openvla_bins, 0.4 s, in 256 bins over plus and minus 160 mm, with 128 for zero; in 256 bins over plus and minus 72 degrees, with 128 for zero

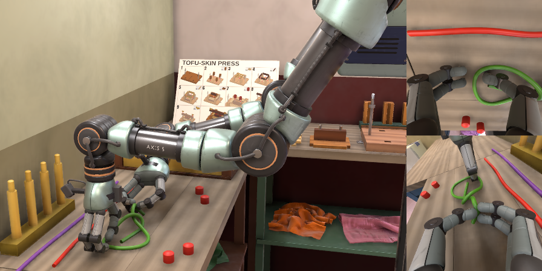R -152 170 1118, -23 68 -70, -91 11 41, 0, tips 0 -4 129, 12 13 128, -12 12 130. L -202 225 990, 0 97 26, 25 -25 93, 25, tips 0 22 129, 12 -20 130, -12 -20 130. Base. Camera 1278, 0 -97 -26

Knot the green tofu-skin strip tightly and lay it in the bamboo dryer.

128 128 128 128 128 128 0 128 128 128 128 128 128 128 128 128 135 96 128 128 160 136 50 128 128 128 128 128 128 128 128 128 128 128 128
